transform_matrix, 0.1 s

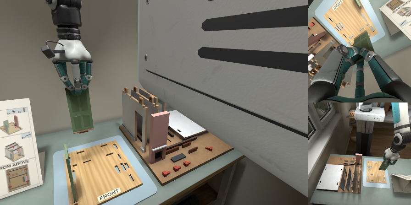R 590 252 316, -4 -1 -100, 100 7 -4, 18, tips 0 -13 147, 7 -2 149, 10 16 146, -10 16 146, -8 -3 147. Base. Camera 58 258 469, 82 -45 -36, -46 -89 5
matrix: -0.073 0.996 -0.043 0.590 0.997 0.072 -0.009 0.252 -0.006 -0.044 -0.999 0.316; gripper: 0.018; thumb: 0.000 -0.013 0.147; index: 0.007 -0.002 0.149; middle: 0.010 0.016 0.146; ring: -0.010 0.016 0.146; little: -0.008 -0.003 0.147
base: 0.000 0.000 0.000

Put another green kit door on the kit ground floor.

matrix: -0.076 0.996 -0.039 0.590 0.997 0.076 -0.005 0.251 -0.002 -0.040 -0.999 0.254; gripper: 0.003; thumb: 0.000 -0.013 0.146; index: -0.001 0.001 0.146; middle: 0.008 0.012 0.144; ring: -0.008 0.011 0.144; little: -0.002 -0.001 0.143
